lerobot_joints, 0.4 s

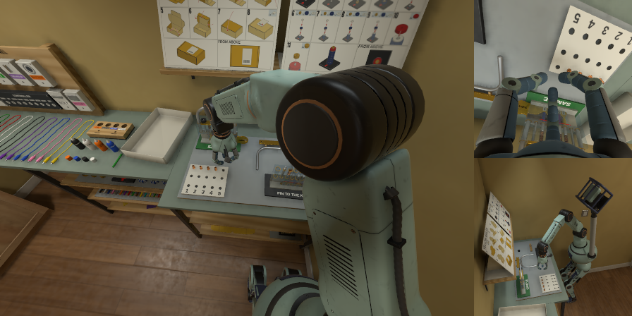R joints -35 29 90 -6 55 -40, 433 305 135, 1 -1 -100, 20 98 -1, 22, tips 0 -19 146, 16 9 147, -17 9 147. Torso joints 274. Base. Camera 46 217 665, 60 6 -80, 10 -100 0
{"j1.pos": -35.1, "j2.pos": 28.6, "j3.pos": 89.9, "j4.pos": -6.4, "j5.pos": 55.3, "j6.pos": -39.8, "grip.pos": 15, "thumb_x.pos": 0.0, "thumb_y.pos": -18.9, "thumb_z.pos": 146.4, "index_x.pos": 16.3, "index_y.pos": 9.3, "index_z.pos": 146.5, "middle_x.pos": -16.6, "middle_y.pos": 9.3, "middle_z.pos": 146.5, "t1.pos": 273.7, "forward.pos": 0.0, "left.pos": 0.0, "turn_left.pos": 0.0}

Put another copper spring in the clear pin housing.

{"j1.pos": -38.0, "j2.pos": 38.9, "j3.pos": 82.3, "j4.pos": -6.7, "j5.pos": 52.3, "j6.pos": -36.5, "grip.pos": 16, "thumb_x.pos": 0.0, "thumb_y.pos": -18.6, "thumb_z.pos": 146.7, "index_x.pos": 16.0, "index_y.pos": 9.2, "index_z.pos": 146.6, "middle_x.pos": -16.7, "middle_y.pos": 9.2, "middle_z.pos": 146.5, "t1.pos": 273.7, "forward.pos": 0.0, "left.pos": 0.1, "turn_left.pos": 0.0}
